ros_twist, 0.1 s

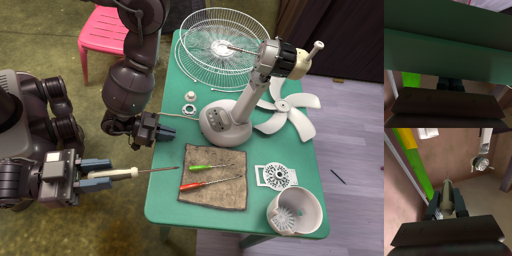R 588 332 980, 30 95 0, -95 30 0, 25. L 445 537 756, 50 84 -22, -86 51 0, 4. Camera 788 368 1447, -42 30 -86, 43 90 10

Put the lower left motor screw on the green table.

right_twist: {linear: {x: 0.000, y: 0.000, z: 0.000}, angular: {x: 0.00, y: 0.00, z: 0.00}}
right_gripper: {position: 0.000}
left_twist: {linear: {x: 0.000, y: 0.000, z: 0.000}, angular: {x: 0.00, y: 0.00, z: 0.00}}
left_gripper: {position: 0.000}
